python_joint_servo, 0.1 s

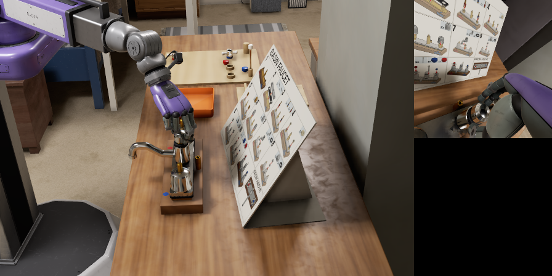R joints 32 87 87 -11 -52 17, 618 -365 133, -2 0 -100, 70 -71 -2, 41, tips 15 19 122, 24 76 123, 6 76 123, -9 31 78, -18 32 69. Torso joints 708. Camera 832 -1480 824, -11 84 -53, 99 11 -4
arm.servo_j([0.552, 1.515, 0.087, -0.186, -0.908, 0.303])
arm.gripper.move(0.041)
arm.move_thumb(0.015, 0.019, 0.122)
arm.move_index(0.024, 0.076, 0.123)
arm.move_middle(0.006, 0.076, 0.123)
arm.move_ring(-0.009, 0.031, 0.078)
arm.move_little(-0.018, 0.032, 0.069)
torso.move(0.708)

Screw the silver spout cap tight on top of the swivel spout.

arm.servo_j([0.657, 1.514, 0.096, 0.286, -0.926, -0.485])
arm.move_index(0.024, 0.075, 0.123)
arm.move_ring(-0.009, 0.031, 0.077)
arm.move_little(-0.018, 0.032, 0.070)
